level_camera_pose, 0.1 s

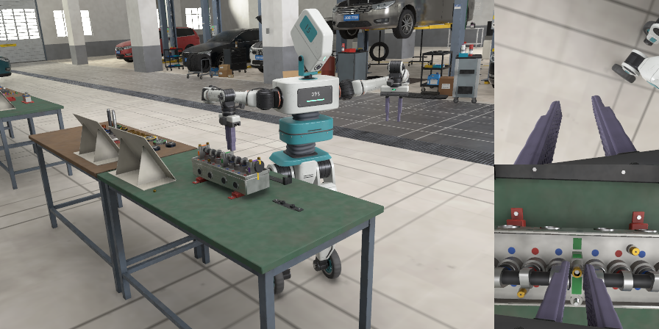R -106 575 2084, 1 100 1, 55 0 -84, 21. L 717 491 2185, 0 100 0, -91 0 42, 44. Base. Camera 763, -1 30 95, 100 5 0
R474644771501600501555500416021 L679623796500600500409500542044 B500500500

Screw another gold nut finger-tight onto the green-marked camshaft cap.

R474644771501600501589500454020
